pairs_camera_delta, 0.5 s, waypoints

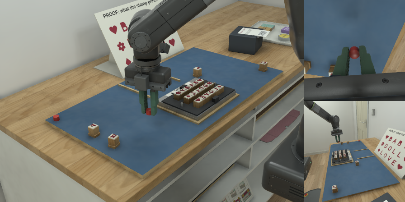R -7 22 1020, 3 88 48, 90 18 -39, 17. Camera 604, -4 -87 -48

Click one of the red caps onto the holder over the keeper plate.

position x=+89 y=-43 z=+91 rotation rx=+1.1 ry=+13.7 rz=+7.2 grip=-17
